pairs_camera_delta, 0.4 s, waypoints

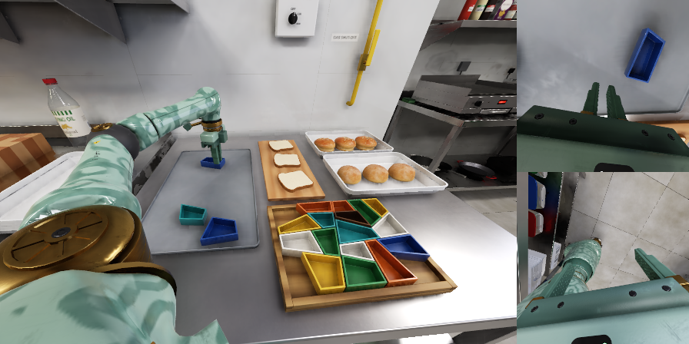R 397 282 -35, 0 83 56, 63 43 -64, 110. L -155 -48 695, 2 83 55, 21 -54 81, 15. Base. Head 50 34. Camera 1302, 0 -83 -56

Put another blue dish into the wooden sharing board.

R: position x=+0 y=+0 z=+0 rotation rx=-0.1 ry=+0.0 rz=+0.0 | L: position x=-42 y=-26 z=+56 rotation rx=+0.7 ry=+1.7 rz=+1.8 | base forward=+0 left=+0 turn_left=+0.0
